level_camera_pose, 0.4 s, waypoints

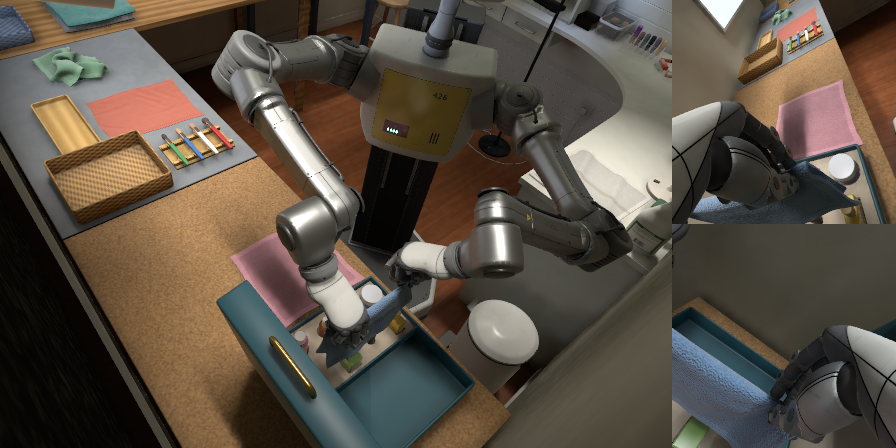R 95 776 404, 0 100 1, 65 0 -76, 3, tips 17 44 134, 25 67 134, 7 60 136, -11 47 60. L 235 776 520, -1 100 0, 87 1 -50, 1, tips 19 -51 133, 26 -68 136, 7 -68 134, -11 -46 60. Base. Camera 1016, 8 76 65, 99 -11 0
R524694351500600501565500424003t500500500i500500500m500500500r500500500 L559694380499600500587501450001t500500500i500500500m500500500r500500500 B500500500

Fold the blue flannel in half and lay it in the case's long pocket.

R534702338499600500564501423000t501511496i500499500m499493497 L569702367500600500587500450000t500492497i499505498m500502499
